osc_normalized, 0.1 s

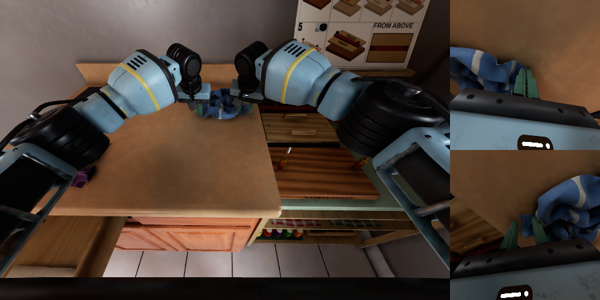R 720 -77 919, 32 -3 -95, 23 97 5, 29. L 714 101 916, 31 -4 -95, 8 100 -1, 1. Base. Head 0 49. Camera 208 0 1259, 66 0 -75, 0 -100 0

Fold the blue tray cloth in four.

[0.003, 0.000, -0.003, 0.000, 0.000, 0.000, 0.47, 0.000, 0.000, 0.000, 0.000, 0.000, 0.000, 1.00, 0.000, 0.000, 0.000, 0.000, 0.000]
